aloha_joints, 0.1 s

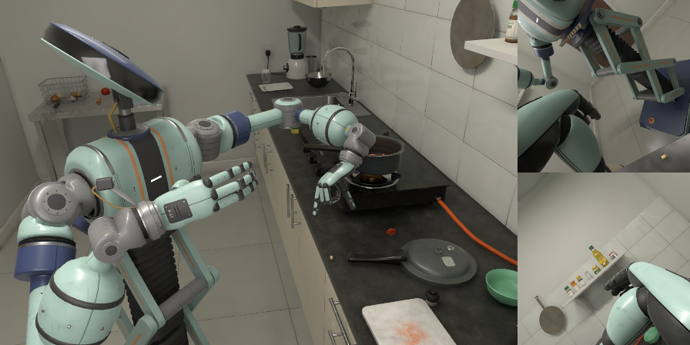R joints 41 34 -9 136 -98 50 -103, 405 -63 474, -19 98 -4, 93 19 32, 96, tips 15 -12 123, 21 106 124, 4 106 125, -13 107 122. L joints 75 84 -73 105 -51 85 68, 405 372 175, 26 -19 -95, 57 82 0, 72, tips 15 12 123, 16 -105 124, 6 -44 75, -10 -40 66. Torso joints 416. Camera 894 -551 815, -57 69 -45, 79 61 -5
[1.313, 1.472, -1.281, 1.837, -0.882, 1.487, 1.194, 0.75, 0.015, 0.012, 0.123, 0.016, -0.105, 0.124, 0.006, -0.044, 0.075, -0.010, -0.040, 0.066, 0.723, 0.599, -0.151, 2.370, -1.714, 0.864, -1.806, 1.00, 0.015, -0.012, 0.123, 0.021, 0.106, 0.124, 0.004, 0.106, 0.125, -0.013, 0.107, 0.122, 0.416]

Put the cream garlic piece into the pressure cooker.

[1.308, 1.471, -1.283, 1.837, -0.884, 1.481, 1.190, 0.72, 0.015, 0.009, 0.124, 0.016, -0.102, 0.125, 0.006, -0.044, 0.074, -0.010, -0.040, 0.066, 0.723, 0.599, -0.151, 2.370, -1.715, 0.864, -1.806, 1.00, 0.015, -0.012, 0.123, 0.021, 0.106, 0.124, 0.004, 0.106, 0.125, -0.013, 0.107, 0.122, 0.416]
